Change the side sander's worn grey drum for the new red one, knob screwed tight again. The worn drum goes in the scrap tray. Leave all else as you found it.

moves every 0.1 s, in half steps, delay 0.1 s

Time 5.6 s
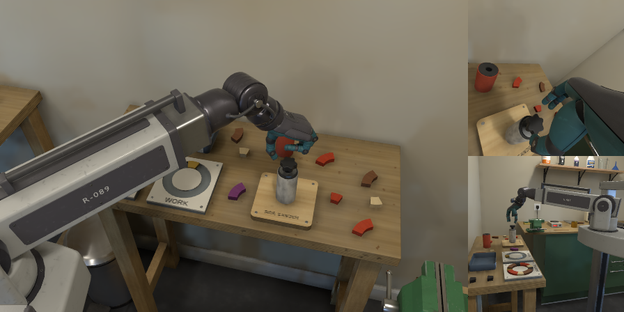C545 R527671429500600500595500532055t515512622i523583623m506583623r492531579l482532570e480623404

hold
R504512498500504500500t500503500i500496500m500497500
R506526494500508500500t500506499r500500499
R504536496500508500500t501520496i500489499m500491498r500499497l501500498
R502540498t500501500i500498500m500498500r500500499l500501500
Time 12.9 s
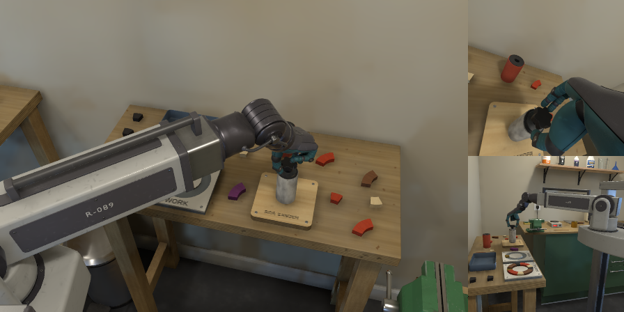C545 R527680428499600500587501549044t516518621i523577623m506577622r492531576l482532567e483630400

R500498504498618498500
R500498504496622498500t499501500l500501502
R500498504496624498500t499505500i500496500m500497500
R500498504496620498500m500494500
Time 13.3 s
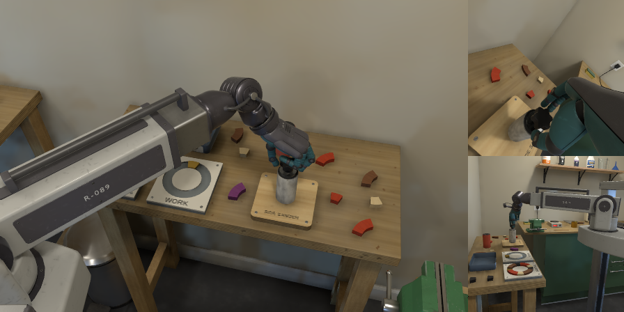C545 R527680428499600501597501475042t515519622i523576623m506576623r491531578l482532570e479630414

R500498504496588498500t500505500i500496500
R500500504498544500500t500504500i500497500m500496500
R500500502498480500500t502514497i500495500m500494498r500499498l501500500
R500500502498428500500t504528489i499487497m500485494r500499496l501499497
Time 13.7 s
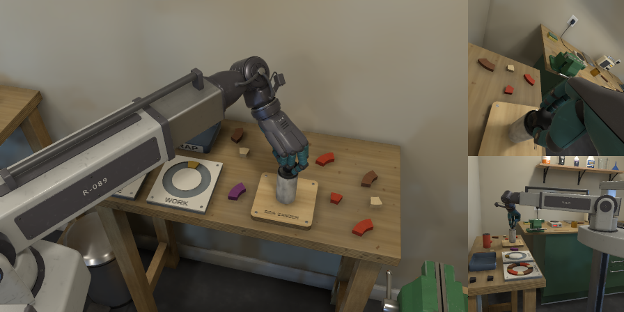C545 R527680428500600501573500432033t514523622i523571623m506571623r491531578l482532570e485630429

R498500502500400500500t504534485i498484496m500483493l502499496
R500500502500394500500t502527489i499487497m499487495r500499496l502499496
R500498502500394498500t501523491i499489498m499489496r500499496l502500496
R500498500502394498500t500520493i499491498m500491497r500499496l501499496
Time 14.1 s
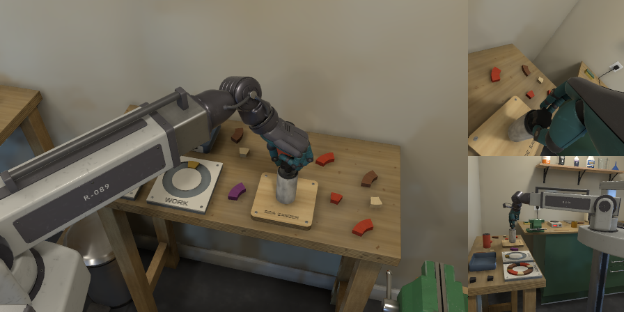C545 R527680428499600499600501496030t516525622i524571623m506569622r491530574l483531565e479630414

R500498500502394500500t499516495i499493499m500493498r500499496l501499496
R502498502502394500500t498514496m500493498r500499496l501500496
R502498502502394500500t498512496i500493499m500493498r500499496
R502498500502392500500t499510497i500495499m500495498
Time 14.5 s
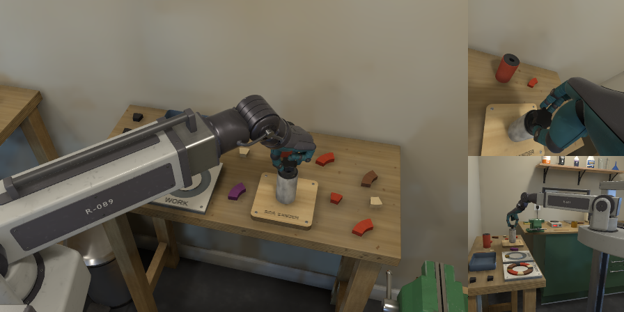C545 R527680428500600499575501567031t516525622i523571623m506570623r491529570l484530560e485630398

R502498500502392500500t500504499i500498500m500498500r500500501l500500501
R502498502502398500500t501500500i499500500m499500500
R502498502502432500500i499501500m500501500
R502498502502472502500t499500500
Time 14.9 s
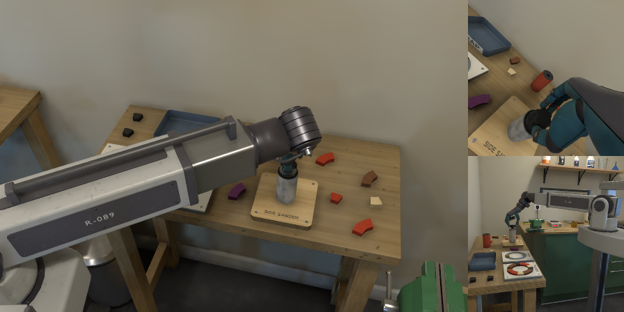C545 R527680428501600499511500599033t518523622i523573623m506571623r492529570l483530560e502630392

Rt498500500i500501500m500502500l500500501
Rt498498500i500502500m500503500
Rt499496499i500504500m500504500
Rt499496499i500503500
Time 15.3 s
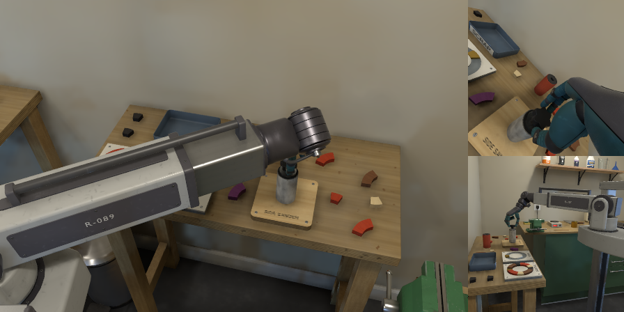C545 R527680428500600500505500600038t517522622i523575623m506573623r492529570l483530560e506630392

R498500502500506500500t499497500i500501500r500501502l500500502
R498500502500544500500r500501503l499501506
R498500502498592500500t499500501i501499500r500502505
R496500502498616500500r500501503l500500503
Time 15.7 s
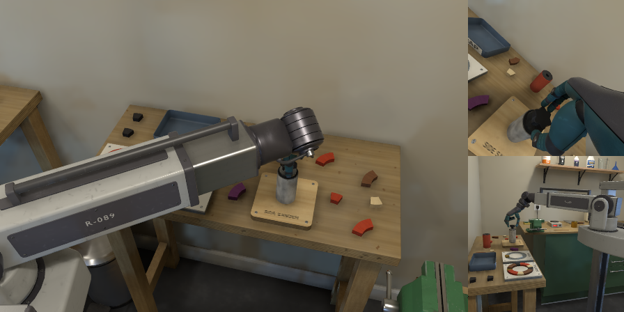C545 R528680428499600500527500596043t516518622i523577623m506576623r492530573l483531564e503630392

R496500504500622498500m500501500r500501503l500501502
R498498504500620498500r500501502l500501505
R498498504500618498500
R500498502498620498500r500500501l500501502
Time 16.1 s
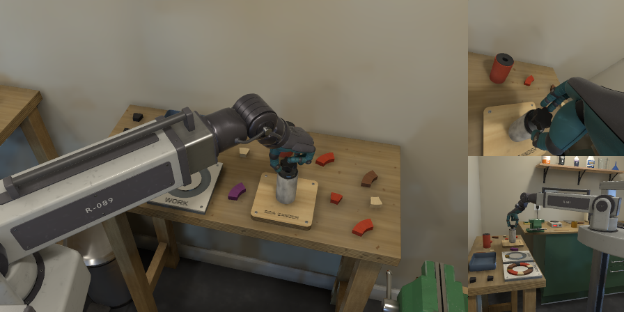C545 R527680428498600500591501542043t515519622i524576623m506577623r492531577l482532569e484630399

R500498502496622498500t500501500i500499500m500499500l500501501
R500498504496622498500t500505500i500496500m500496500
R500498504496620498500i500495500m500495500l500500501
R500498502496592498500t500505500i500495500m500495500
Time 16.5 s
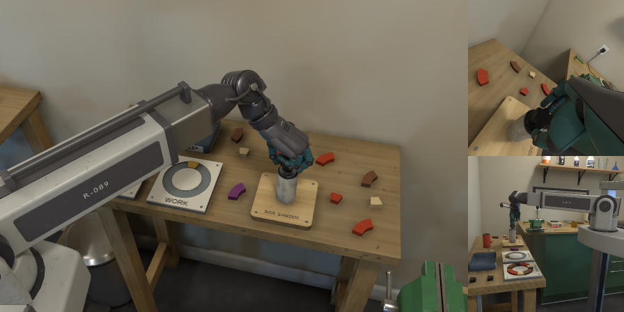C545 R527680428499600501590501457038t515521622i524574623m506574623r492531578l482532570e480629418

R500498502496550498500t500505499i499498500m500498500
R500500502498482500500t502521493i498490498m500491497r500499496l501500498
R500502502498420502500t505535485i498483496m500484494l501499496
R500500500500386500500t504532486r500499496l502499496
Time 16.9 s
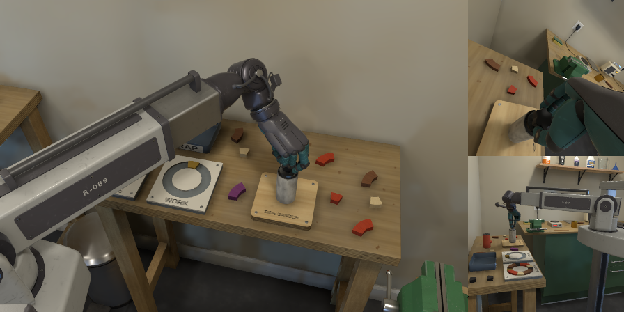C545 R527680428499600500588501452030t516525621i523571623m506570622r492531576l482532568e482630423

R500500502500376500500t503530488r500499496l502499496
R500500502502378498500t502527490i498485497m499487496r500499496l501500496
R500500502502382498500t501523492i498487498m499490497r500499496l501499496
R500500502502384498500t501517495i499491499m499493498r500499496l501499496
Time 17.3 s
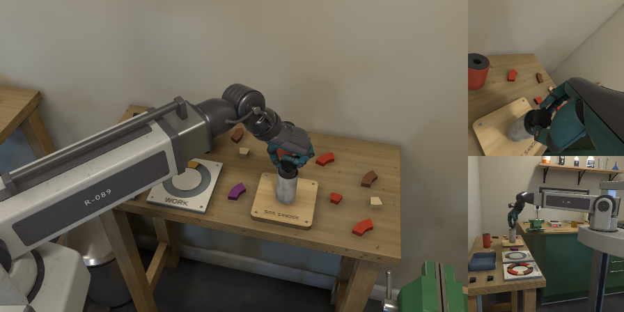C545 R527680428499600500596501527030t516526622i524571623m506570622r492530572l483531563e480630407

R502500502502382500500t500513497i499492499m500494499
R502500502502382500500t500506498i500496499m500497499r500500499l500501500
R502498502502378500500t500501500i500500499m501500500r500501502l500501502
R502498502504402500500t500501500i500501500m500501500
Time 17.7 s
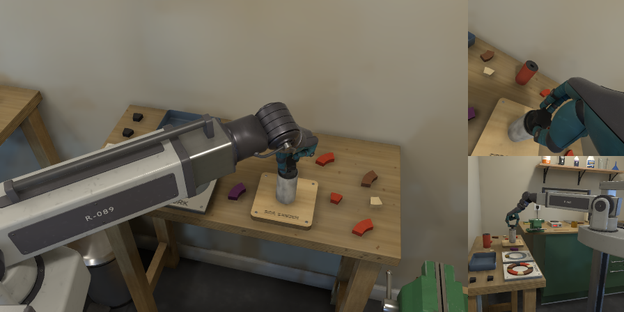C545 R527680428500600499533501595032t516524622i524572623m506570623r492529570l484531561e498629393

R502498502504442502500t500501500i500501500m500501500
R500500502500504502500t499501499i500501500m500501500l500500501
R500500502500568502500t499500499i500502500m500502500
R498500502500608500500t498496499i500505500m500505500r500500501l500500501
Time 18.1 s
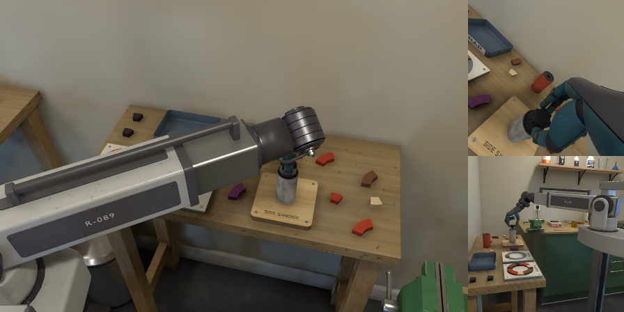C545 R527680428500600500522501598035t516522622i524573623m506571623r492530572l483531562e504630392

R496500502500622500500t499495500i500504500r500501503l499500502
R498500502500622498500t499496500i500501500l499500503
R500498502498620498500t500499500r499501504l499501507
R500498504498618498500
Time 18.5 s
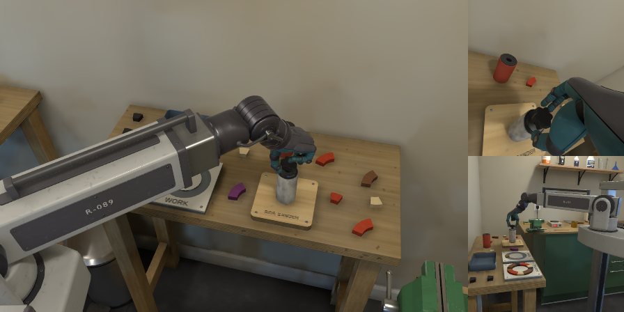C545 R527680428499600501588501547044t515518622i524577623m506576623r492531575l482531565e485630398

R500498504498620498500
R500498504496622498500t500503500i500497500m500497500r500500501l500501502
R500498504496622498500t500505500i500495500m500495500
R500498502496602498500
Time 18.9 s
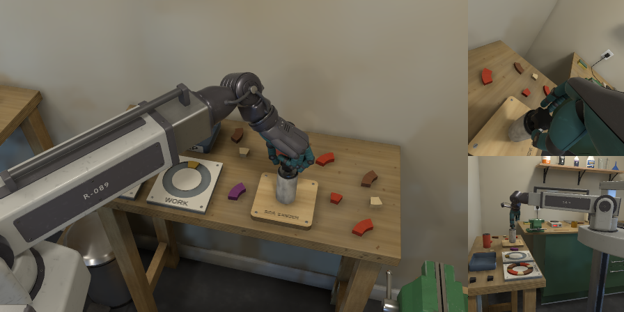C545 R527680428499600501593501462040t515520621i524575623m506575623r491531578l482532570e480629417

R500500502496564500500t500504500i500496500m500496500
R500500502498504500500t500506499m500497499r500500499
R500500502498436500500t502523493i499489498m499489496r500499496l501500498
R498500502500392500500t504535485i498481495m499483493l502499496
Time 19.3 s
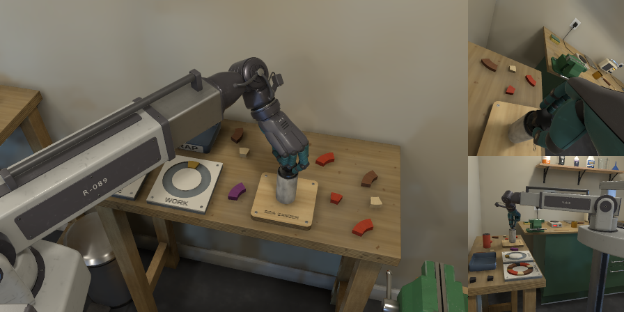C545 R527680428500600500585500447031t516524621i524570623m506569622r491531577l482532569e482630424

R498500502500378500500t503536484i498481495m499483493r500499496
R500498500500378500500t502533486m500483494r500499496l502499496
R500498500500380498500t501529488i497484496m500484494r500499496l501499496
R502498500502382498500t499522492i497488497m501489496r500499496l501499496
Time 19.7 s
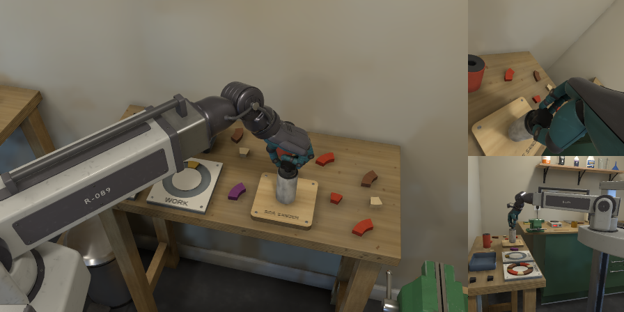C545 R527680428499600499598501521028t517526621i525569623m505569622r492530574l483531564e479630409

R502498500502384500500t498517495i498491499m501491498r500499496l501499496
R502498500502382500500t499511497i499494499m500495499r500500498l500500499
R502498502504380500500t500502500i500498500m499499500r500500501l500501502
R502498502504392500500t500500499i500500499m499500500r500501502l500500502
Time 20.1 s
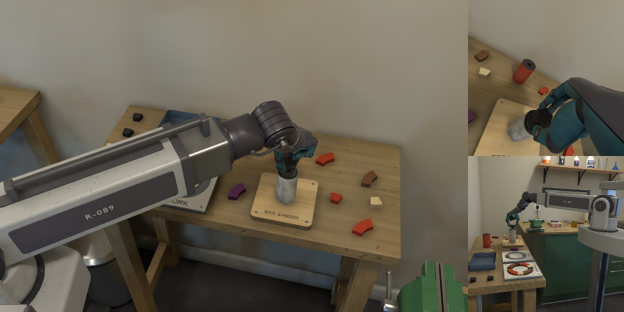C545 R527680428500600499539501592030t517524622i525570623m505569622r492529571l483530561e496629393

R502498502502428500500l500500502
R502498502502480502500t499500500i500501500m500501500r500500501
R502500502500542502500m500502499
R500500502500586502500t498498500i500504501m500504500
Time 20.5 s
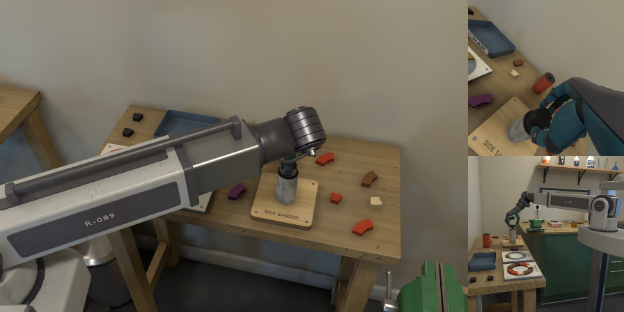C545 R527679428500600500515500599034t519522621i525571623m505570623r492530573l483530563e504629392

R498500502500602500500t497495500i499506500m501505500r500501502l500501503
R498500502500606498500t498496500r500501503l499501504
R498498502498606498500i499502499l499501505
R498498504498606498500t499500500i500499500r500501503l499502504
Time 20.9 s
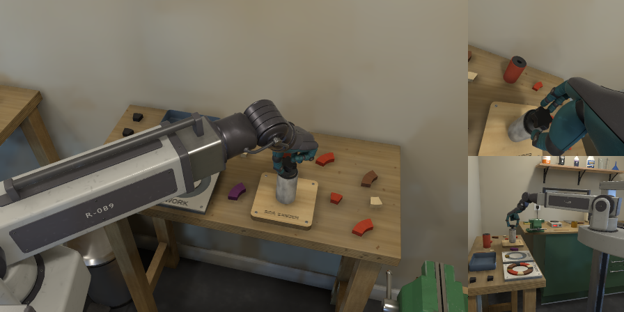C545 R527680428499600500578501563043t516518622i524577623m506575622r492530575l483531566e488630396

R500498504498606498500i500499500m500501500l500501504
R500500504498606498500
R500498504498608498500
R500498504498608498500t500502500i500498500m501498500l500501501
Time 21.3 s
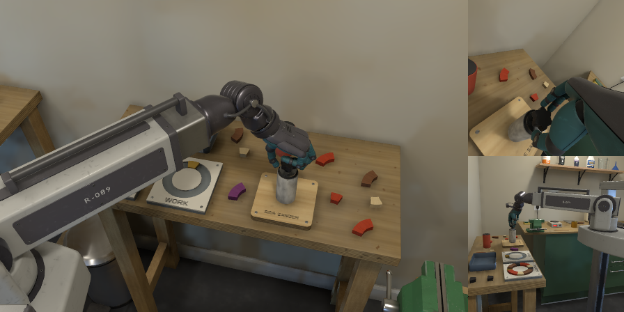C545 R527680428499600501600501491043t515519622i524576623m506576622r492531578l482532570e479629410

R500500502498606500500t500504500i500496500m501496500
R500500502496590500500t500504500
R500498504496552500500t500499500i500496500m500496500
Rt500502500i499500500m499500500
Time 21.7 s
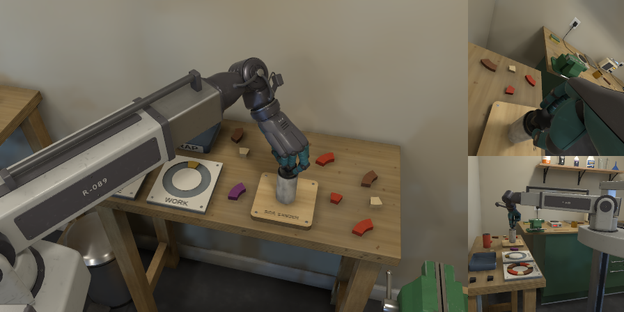C545 R527679428501600501570500429036t515521622i524572623m507572622r492531578l482533571e485629429

Rt501516496i499494499m499494498r500499497l501499498
Rt503532489i498485497m499486495r500499496l501499496
R500500502498482502500t503531488i498484496m500486495r500499496l502499496
R500502500500436502500t504532487i498483496m500486495r500499496l502499496
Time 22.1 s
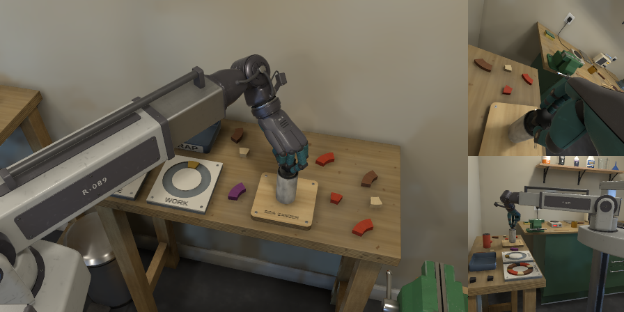C545 R527679428500600500571500429030t515525621i523571623m506569621r492531576l482532567e486629430

R500502500500396500500t503531487r500499496l501499496
R500500500500380498500r500499496l501499496
R500502500502378498500t502529488i498485497m500487496r500499496l501499496
R500502502502380500500t501525491i499487498m500490497r500499496l501500497
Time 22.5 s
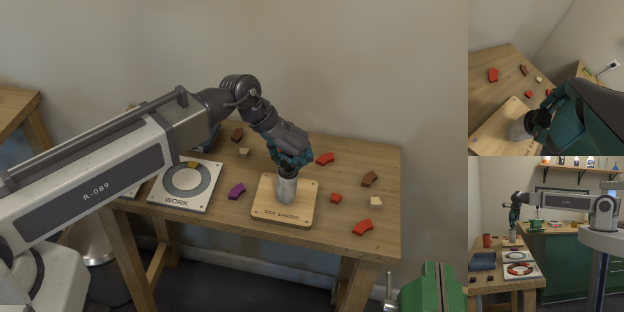C545 R527679428499600499600501494030t516525621i523570623m506569621r492529571l483530562e479629415

R502500502502382500500t500520493i499490498m500492497r500499496l501500497
R502502502502382498500t499516495i499491498m500493498r500499496
R502502502502382498500t499511497i499494499m500496499l500500499
R502500504502380500500t500504499i500498500m500499500r500500501l500500501
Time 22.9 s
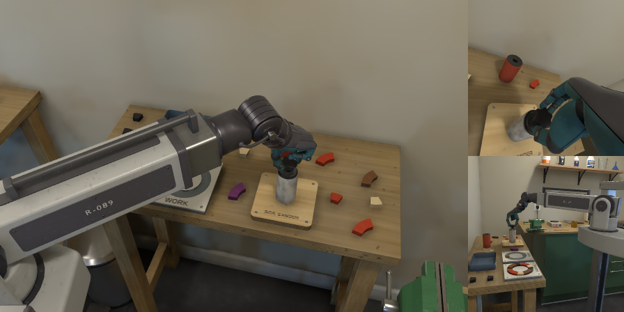C545 R527679428500600499570501572030t516525621i524571623m506569622r492528567l484530558e486629397

R502500504504386502500t500501500i500500501m500501500r500501502
R502500504504420502500t500501500i500501500
R500500502502468500500t499500500m500501500
R500500502500538500500i500502500m500501500
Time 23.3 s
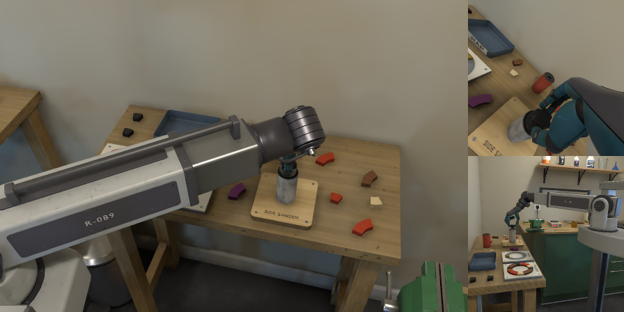C545 R527679428501600500510500599034t518522622i524572623m506570622r492529569l484530559e504629392

R500502502500594502500t498498499i500504500m500504500
R498500502500618502500t499495500i500505500m500505501r499501503l500500503
R498498502500622500500t499496500i500502500r499502505l499501508
R498498502500620498500r499502505
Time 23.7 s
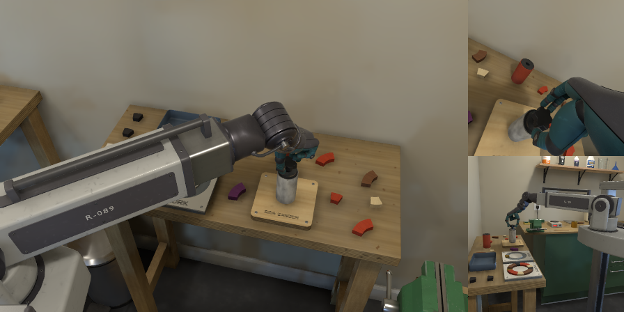C545 R527680428498600499568502573042t516519621i524577623m506575623r492529571l484530561e491630394

R498498504498618496500t499500500r500501503l499501504
R498498504498620498500r500501503l500501503
R500498504498622498500t500502501i500496500m500498500l500502504
R500500502496622498500t500505501i500493500m500495500r500500502
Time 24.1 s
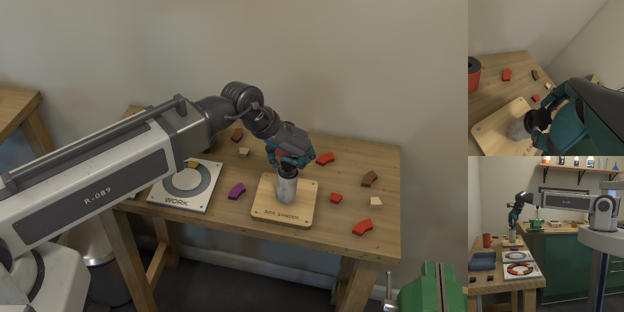C545 R527679428498600501600502495042t515519622i524576623m506576623r492531577l482531568e479629409

R500500504496616498500t500505500m500495500
R500498504496584498500t500505500m500496500
Rt501509498i499494499m500497499r500500499
R498500502498468502500t502518495i498489498m500493498r500499496l501499497
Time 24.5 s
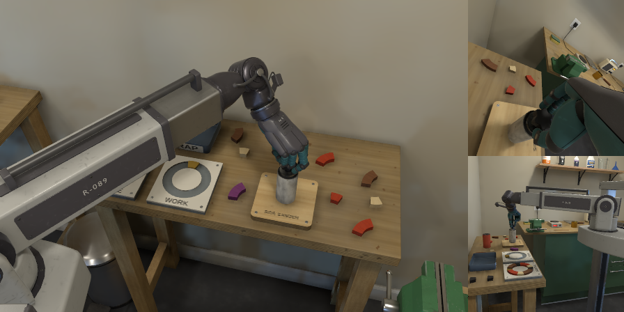C545 R527679428501600500573500432034t515522622i524571623m506570623r492531578l482532570e484629428

R498500502500410502500t502518494m500493497l501499496
R498500500500384500500i498488498m500492498r500499496l502499496
R500500500500378498500t500516496i499489498m500493498r500499496l501499496
R500498502502378498500t499514496m500494498r500499496l501499496
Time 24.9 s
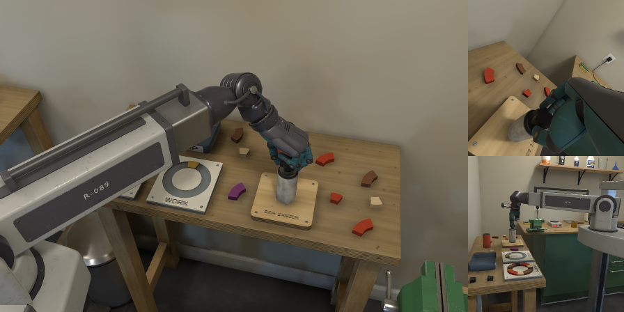C545 R527680428499600499599501488030t517524622i524570623m506569622r492530574l483531565e480629417

R500498502502382500500t498511498i499491499m500496499r500499496l501499496
R500498502502384500500t498509498i499492499m500497499r500499496l501500496
R500498502502382498500t499507498i499494499m500498499
R500498502502380498500t500503499i500498499m500499499r500500499l500500501
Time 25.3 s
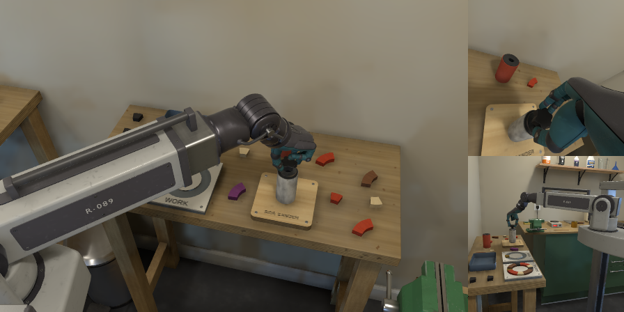C545 R527679428499600499574501567031t515523622i525570624m506569622r492529570l484530560e485629399

R500498502502380500500t501500500i500501500m500499500r500501502
R502498502504410502500m500501500
R502498502504452502500t499500500i500501500l500500502
R500498502502518502500t498500500i500501500m500501500l500500501
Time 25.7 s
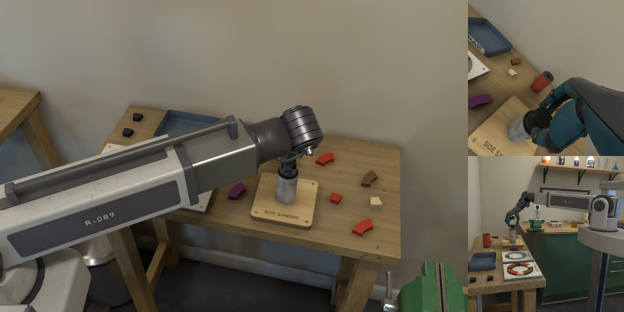C545 R527679428501600500510500600035t517521622i525571623m506571622r492530572l484530562e504629392

R500500502500578502500t498499499i500503500m500502500
R498500502498612500500t499496499i500506500m500505500r500500501l500501502
R498500502498622500500i499506499r500501503l499501504
R498498502500622498500t499498500i499503499l499501505
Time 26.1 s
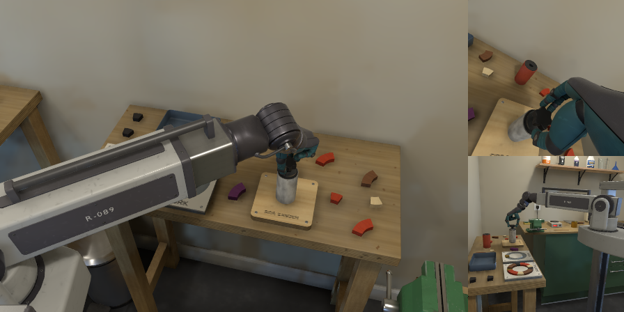C545 R527680428499600499563501578041t516519622i525576623m506574622r492530573l483531563e493629394

R498498504500618496500i499500500r499501503l499501504
R500498504498618496500r499501503
R500498504498622498500l500501504
R500498504498624498500t500504500i500496500m500497500r500500502
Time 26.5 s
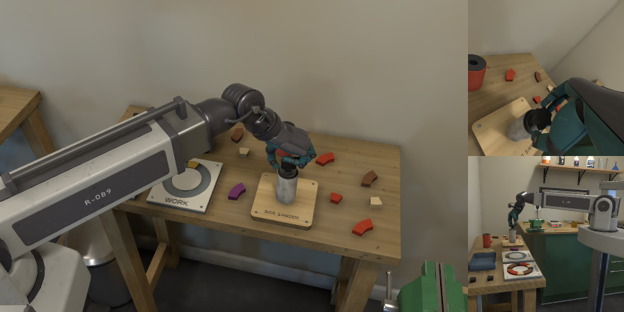C545 R527679428499600500600501502044t515518622i524577623m506576622r491531577l482532568e480629407

R500498502498622498500i500494500m500496501
R500498502496594500500t500504501i500493500
R500500504496554500500t500500501i500496500m500496500
R500500504498494500500t501508498i500496499r500500498
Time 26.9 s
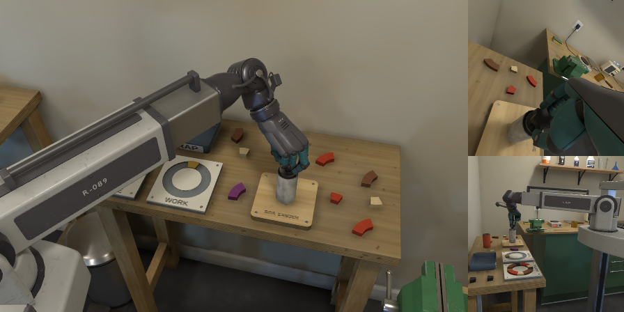C545 R527679428500600501574500433037t514520622i524571623m506572623r491531579l482532570e484629426

R500500502498436500500t503522493i499490497m500491496r500499496l501500497
R498500502498404500500t503529489i498485496m500488495l502499496
R500498502500394500500r500499496
R500498500502394500500t501530489i498483497m499486495r500499496l501499496
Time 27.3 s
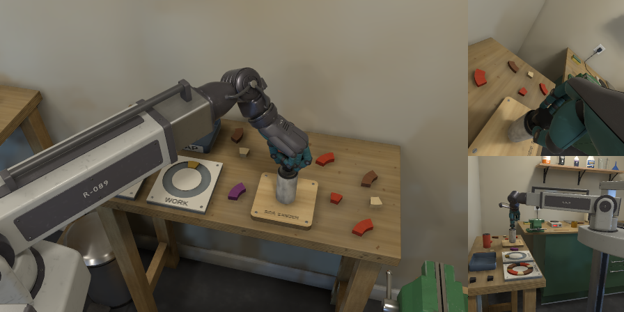C545 R527680428499600499596500473030t516524621i524569622m506569622r491531576l483531567e480630420

R500498500502394498500t501529489i498484496r500499496l501499496
R502498502502392498500t500527490i498485496m500487495r500499496l501499496
R502498502500394500500t500521493i498488497m500491497r500499496l501500496
R502498502502394500500t499516495i499492498m500493498r500499496l501500497
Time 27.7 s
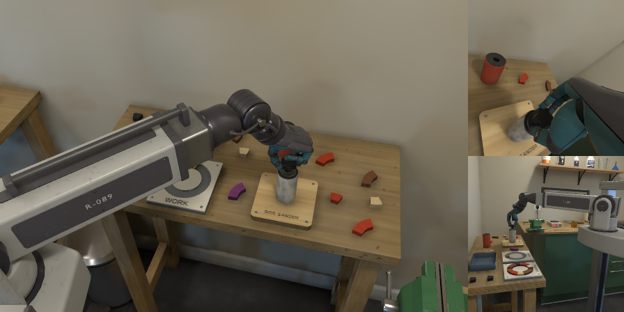C545 R527679428500600499588501548030t516524622i524568623m506569622r492529571l484530562e482629402

R502498502502392500500t499513497i499493499m500495499l500500498
R502498502502392500500t499506499i500497500m500498500r500500499l500500501
R502498502502394500500t500501500i500499500m500500499r500501502l500500502
R502498502504424500500t500500499i500501500
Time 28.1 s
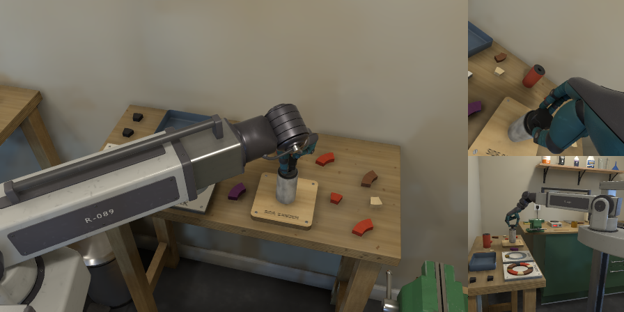C545 R527679428500600499520501598033t516522622i524570623m506570622r492529570l483530560e501629392

R502498502504466500500m500501500
R500498502t499500500i500501500
R500498504500498502500t499499500i500502500m500502500
Rt499496500i500505500m500504500r500500501l500500502
